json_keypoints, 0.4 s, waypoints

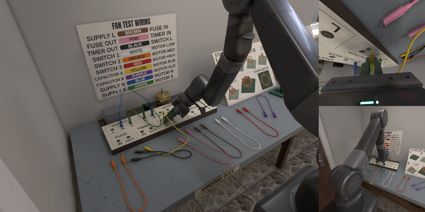R 636 107 873, 37 61 -70, -86 50 -2, 11. Base. Camera 30 431 1335, 78 -38 -49, -48 -88 -9
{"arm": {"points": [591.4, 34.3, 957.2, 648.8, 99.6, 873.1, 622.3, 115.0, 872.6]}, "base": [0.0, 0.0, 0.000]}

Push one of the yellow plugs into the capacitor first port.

{"arm": {"points": [591.8, 34.8, 957.8, 654.4, 96.4, 873.2, 616.6, 118.2, 872.4]}, "base": [0.2, -0.7, 0.000]}
